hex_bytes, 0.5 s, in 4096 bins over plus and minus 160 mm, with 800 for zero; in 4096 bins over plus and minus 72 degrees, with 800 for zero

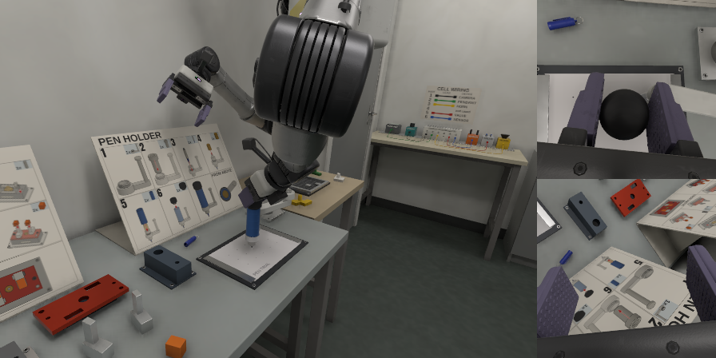R -208 77 757, -13 64 -76, -77 -55 -33, 94. L -23 274 687, -52 69 50, 69 0 73, 38. Base. Camera 418, 2 31 95, 100 -6 0

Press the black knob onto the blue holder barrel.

8008008008008008000008A27FB7687F28058056FC800800800
